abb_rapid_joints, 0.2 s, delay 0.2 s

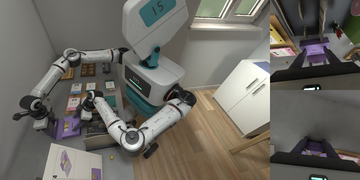R joints 99 20 -115 58 -71 77 59, 599 -182 843, 0 0 -100, -42 -91 0, 70. L joints 87 1 -95 96 52 -75 77, 488 -133 869, 53 -24 -81, 42 91 0, 76. Torso joints 300. Base. Camera 493 339 1569, -49 -48 -72, -76 65 9
T_ROB_R: MoveAbsJ [99.0,19.8,-114.6,57.9,-71.1,76.9,58.7], vmax, fine, tool0;
T_ROB_R: g_MoveTo 70.2;
T_ROB_L: MoveAbsJ [87.0,1.5,-95.3,96.4,51.7,-74.7,77.0], vmax, fine, tool0;
T_ROB_L: g_MoveTo 76.2;
Set_torso [300.0];
Set_base [0.0,0.0,0.0];

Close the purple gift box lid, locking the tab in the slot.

T_ROB_R: MoveAbsJ [100.9,21.0,-114.3,61.4,-70.7,78.0,60.5], vmax, fine, tool0;
T_ROB_R: g_MoveTo 70.0;
T_ROB_L: MoveAbsJ [86.4,1.4,-95.8,95.7,51.9,-74.2,76.8], vmax, fine, tool0;
Set_base [0.0,0.1,0.0];
